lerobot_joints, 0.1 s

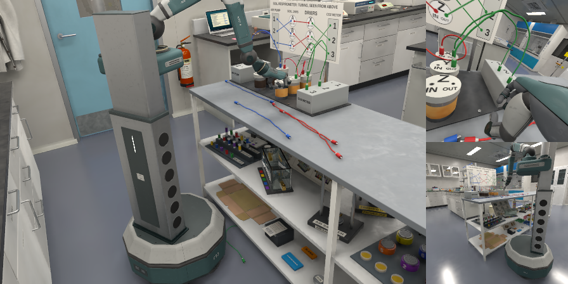R joints 51 55 112 -33 28, 442 -424 894, 35 1 -94, 30 -95 9, 12, tips 17 28 106, 18 66 107, 6 44 74. Torso joints 762. Base. Camera -1040 -1136 1437, 71 55 -44, 58 -81 -8
{"j1.pos": 50.9, "j2.pos": 54.9, "j3.pos": 111.7, "j4.pos": -32.8, "j5.pos": 27.6, "grip.pos": 13, "thumb_x.pos": 17.4, "thumb_y.pos": 27.8, "thumb_z.pos": 106.4, "index_x.pos": 17.6, "index_y.pos": 66.3, "index_z.pos": 107.3, "middle_x.pos": 6.2, "middle_y.pos": 43.5, "middle_z.pos": 73.8, "t1.pos": 762.4, "forward.pos": 0.0, "left.pos": 0.0, "turn_left.pos": 0.0}

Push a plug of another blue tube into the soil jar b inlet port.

{"j1.pos": 48.0, "j2.pos": 56.4, "j3.pos": 109.0, "j4.pos": -27.1, "j5.pos": 18.5, "grip.pos": 12, "thumb_x.pos": 17.7, "thumb_y.pos": 27.7, "thumb_z.pos": 106.5, "index_x.pos": 17.6, "index_y.pos": 66.2, "index_z.pos": 107.2, "middle_x.pos": 6.2, "middle_y.pos": 43.8, "middle_z.pos": 73.7, "t1.pos": 762.4, "forward.pos": 0.0, "left.pos": 0.0, "turn_left.pos": 0.0}
